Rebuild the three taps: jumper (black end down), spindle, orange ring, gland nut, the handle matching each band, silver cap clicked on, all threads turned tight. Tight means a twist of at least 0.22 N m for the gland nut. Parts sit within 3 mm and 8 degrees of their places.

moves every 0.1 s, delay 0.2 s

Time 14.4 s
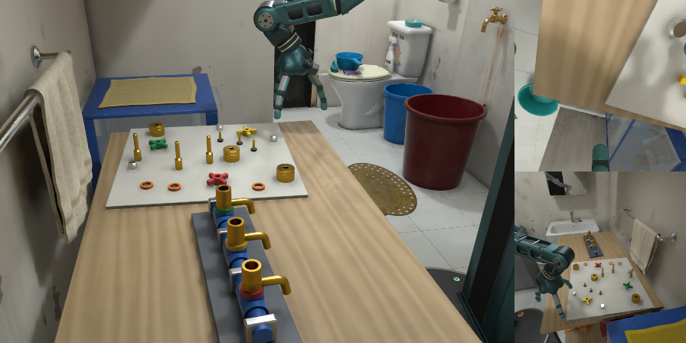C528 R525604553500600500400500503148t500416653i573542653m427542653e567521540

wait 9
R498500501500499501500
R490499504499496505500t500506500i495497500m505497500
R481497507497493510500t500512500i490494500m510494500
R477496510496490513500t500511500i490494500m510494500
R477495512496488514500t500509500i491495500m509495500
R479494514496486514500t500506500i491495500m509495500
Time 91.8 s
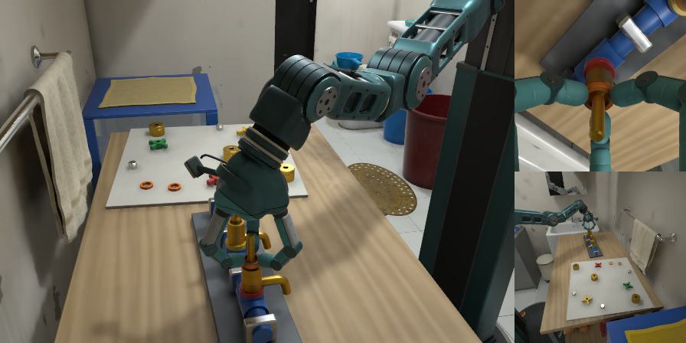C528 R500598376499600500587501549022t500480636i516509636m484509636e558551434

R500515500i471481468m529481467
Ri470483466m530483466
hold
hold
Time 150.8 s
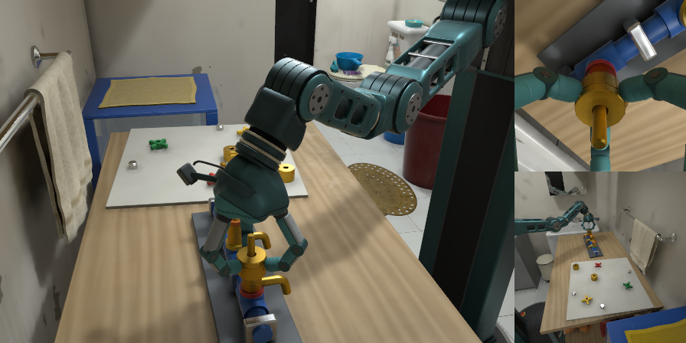C528 R499599376500600499579500561036t500475637i522513637m476514637e555561434

R500500500500524500500i479488485m522488484
R500500500500537500500
R500500500500541500500m522488485
R500499500500536500500t500514491i478488484m523487484
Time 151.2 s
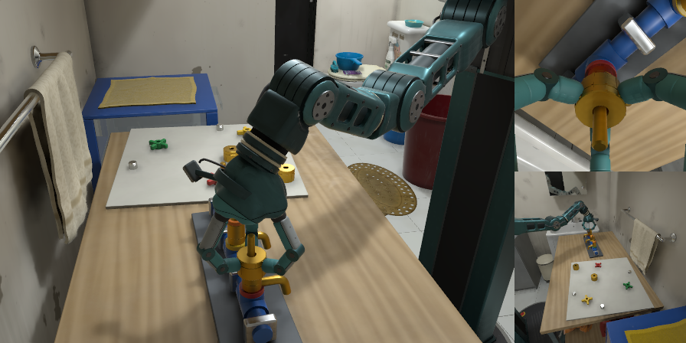C528 R499599376500600500590500543033t500476636i521512636m478513636e556560433

R500499500500522500500t500516489i475486481m525486481
Rt500513491i479488485m522488485
hold
Rm522488485
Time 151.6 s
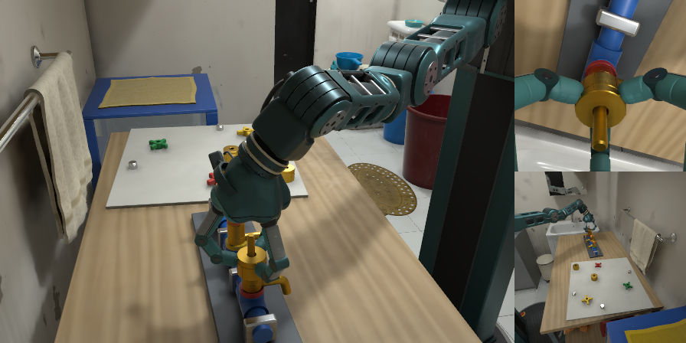C528 R499599376500600500600500503033t500476636i521512636m478513636e557547428

Rm522488485
hold
R500499500
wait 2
R500498500t500510494i484492490m516491490
Rt500503499i495497498m505497498
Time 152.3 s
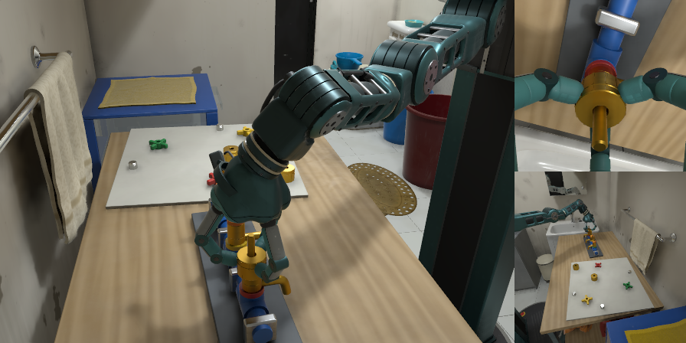C528 R499599376500600500600500503033t500476636i521512636m478513636e557547428

Rt500499500i501500500m500500501
R500498500t500498500m499500500
Rt500498499i502501499m499501499
R500500500500498500500t500498500m498501499
R500500500500488500500t500495500i504502500m496502499
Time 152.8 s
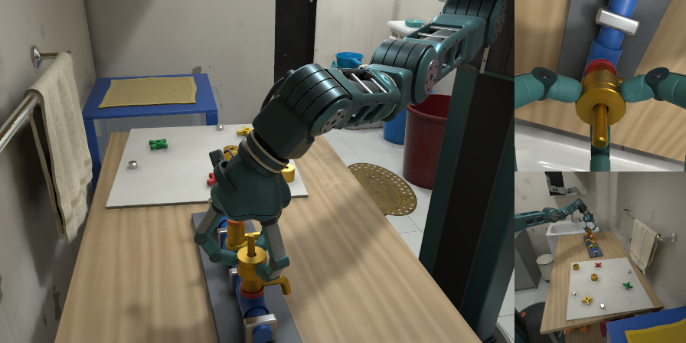C528 R499599376500600500600500503037t500474636i523513636m476514637e557547428

R500501500500477500500
R500502501500468500500m498501500
R500501500500462500500
R499501501500463500500
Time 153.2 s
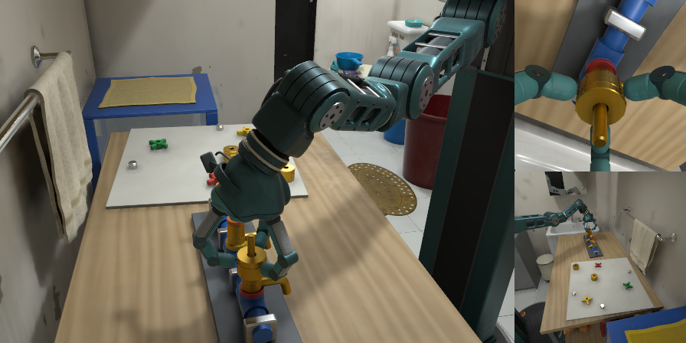C528 R500599375500600500595500531045t500469636i526515636m473516636e557557431

R499500500500477500500
hold
hold
Rt500502500i497498500m503498500
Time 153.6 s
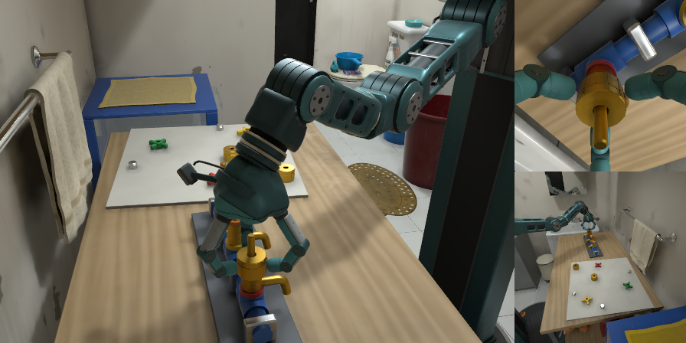C528 R499599375500600500579500561046t500469636i527515636m473516636e555561434

Rt500503500i496498500m504498500
R500500501t500503500i496498500m504498500
Rt500505500i496498500m504498500
Ri496498500m504498500
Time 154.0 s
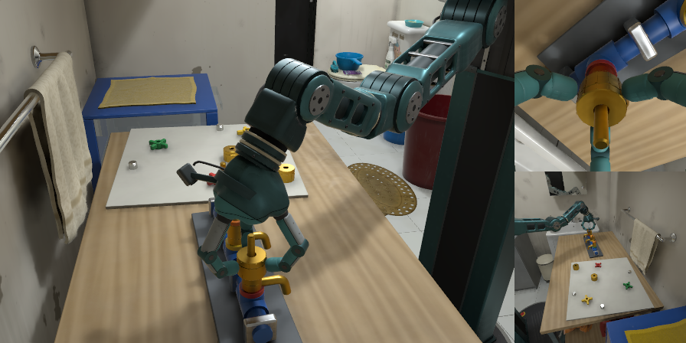C528 R499599375500600500579500561040t500471636i524514636m475514636e555561434

Rt500504500i500500501m500500499
Rt500504497i493496495m508495495
Rt500512492i482489487m519489487
Rt500519486i473485476m527484477
Rt500520487i473484477m527484477
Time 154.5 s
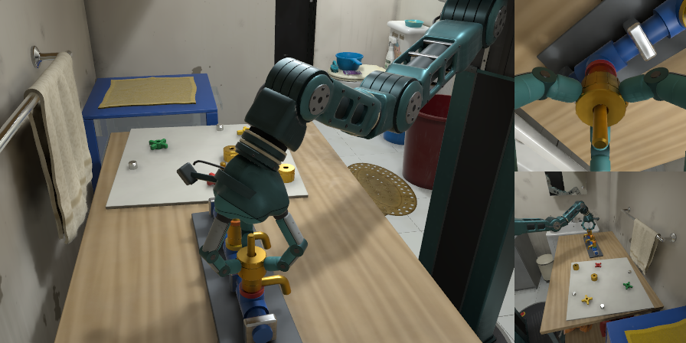C528 R499599376500600500579500561035t500475637i522513637m477513636e555561434

R500499500500505500500t500519487
R500500500500521500500
R500500500500535500500
R500500500499539501500
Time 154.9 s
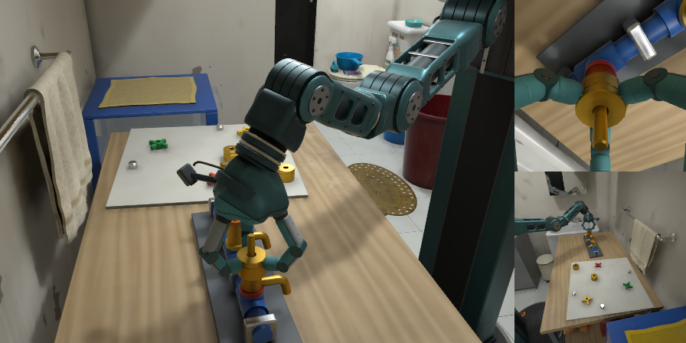C528 R499599376500600500582500557034t500476635i521512636m478513636e556559433

R501499500500537501500
R500499500500525501500
R500499500500511501500
Ri474485478m527485478
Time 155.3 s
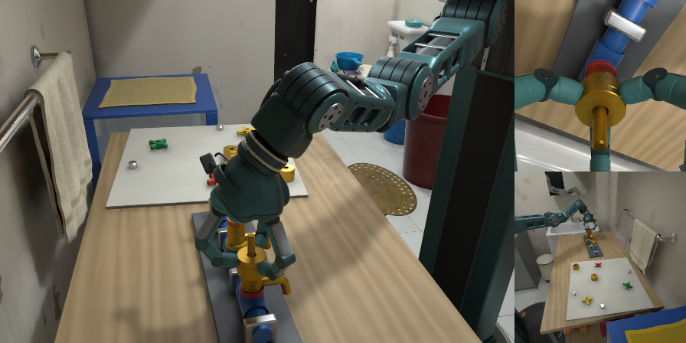C528 R499599376500600500600500508033t500476635i521512636m477513636e557548428

Rt500515490i477488482m524487482
R500499500500500500500t500511493i482490488m519490488
R500499499t500505497i492496496m509495496
Rt500499500i499500500m501500500
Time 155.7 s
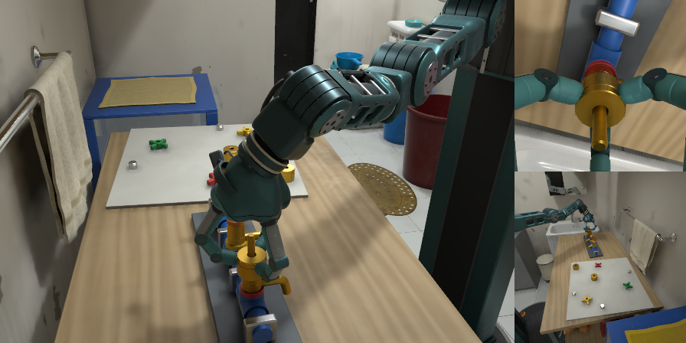C528 R499599376500600500600500503033t500476635i521512636m477513636e557547428

Rt500499500i501500500m499500500
Rt500499500i501501500m498501500
Rt500498500i502501500m498501500
Rt500496500i504502500m496502500
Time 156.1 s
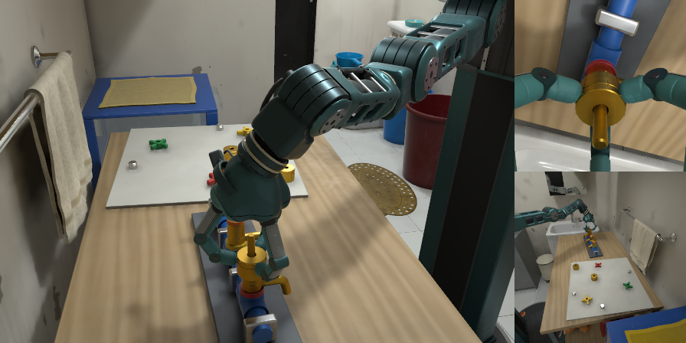C528 R499599376500600500600500503036t500474636i522513636m477514636e557546428

R500500500500490500500t500495500i505503500
R500500500500477500500m498501500
R500501501500468500500i502501500
R500500501500462500500
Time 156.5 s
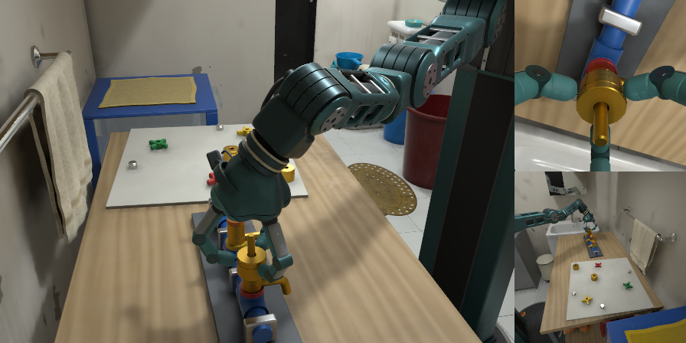C528 R499599375500600500598500518046t500469636i527516636m473516636e557553430

R499501501500462500500
R499500500500476500500
R499500500499491500500
R500500500
